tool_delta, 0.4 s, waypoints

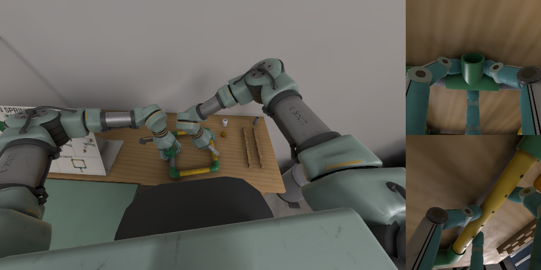R 30 587 363, 37 93 9, 92 -38 13, 56, tips 0 3 140, 42 31 147, -41 33 146. L -161 584 334, 6 100 -4, -64 7 76, 29, tips 0 20 145, 19 -11 146, -22 -13 146. Base. Head -7 53. Camera 601, 0 80 60, 100 0 0

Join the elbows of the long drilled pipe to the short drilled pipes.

R500494499500500500485t500523480i494476497m506477498 L501500503500500500485t500469480i458519466m542526464 B500500500 E500500
